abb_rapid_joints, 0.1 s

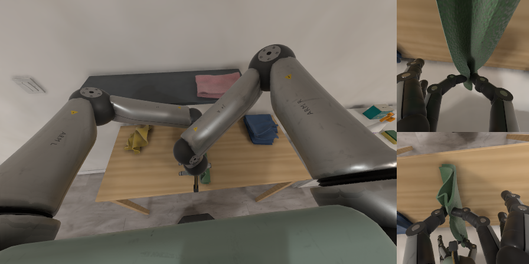R joints 101 0 -121 126 -71 -24 125, 382 -25 164, 33 -3 -94, 2 100 -3, 2, tips 0 -34 144, 23 77 145, 0 -15 137, -23 78 145. L joints 87 5 -112 93 -58 -42 81, 596 -59 162, 62 -10 -78, 7 99 -8, 4, tips 0 22 144, 23 -78 145, 0 1 140, -23 -78 145. Torso joints 826. Base. Head -6 52. Camera 131 -8 765, 61 -6 -79, -10 -99 0
T_ROB_R: MoveAbsJ [100.8,0.1,-120.8,125.7,-70.8,-23.5,124.8], vmax, fine, tool0;
T_ROB_R: g_MoveTo 1.8;
T_ROB_R: Set_thumb [0.0,-34.3,144.3];
T_ROB_R: Set_index [23.0,77.0,144.7];
T_ROB_R: Set_middle [0.0,-14.9,137.2];
T_ROB_R: Set_ring [-23.0,77.9,145.1];
T_ROB_L: MoveAbsJ [87.1,4.9,-112.1,92.6,-57.8,-41.7,80.8], vmax, fine, tool0;
T_ROB_L: g_MoveTo 3.9;
T_ROB_L: Set_thumb [0.0,22.2,144.2];
T_ROB_L: Set_index [23.0,-77.9,145.2];
T_ROB_L: Set_middle [0.0,0.6,140.1];
T_ROB_L: Set_ring [-23.0,-77.7,145.3];
Set_torso [825.5];
Set_base [0.0,0.0,0.0];
Set_head [-6.0,52.0];

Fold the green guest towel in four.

T_ROB_R: MoveAbsJ [98.3,-3.0,-121.3,121.5,-70.5,-24.1,124.4], vmax, fine, tool0;
T_ROB_R: g_MoveTo 0.5;
T_ROB_R: Set_thumb [0.0,-10.6,137.2];
T_ROB_R: Set_index [23.0,77.9,144.6];
T_ROB_R: Set_middle [0.0,-32.3,123.5];
T_ROB_R: Set_ring [-23.0,77.8,145.2];
T_ROB_L: MoveAbsJ [87.0,9.7,-115.4,95.4,-49.4,-41.2,75.5], vmax, fine, tool0;
T_ROB_L: g_MoveTo 0.0;
T_ROB_L: Set_thumb [0.0,-2.7,133.2];
T_ROB_L: Set_index [23.0,-78.6,144.7];
T_ROB_L: Set_middle [0.0,23.2,126.1];
T_ROB_L: Set_ring [-23.0,-77.6,145.4];
Set_head [-5.9,51.9];
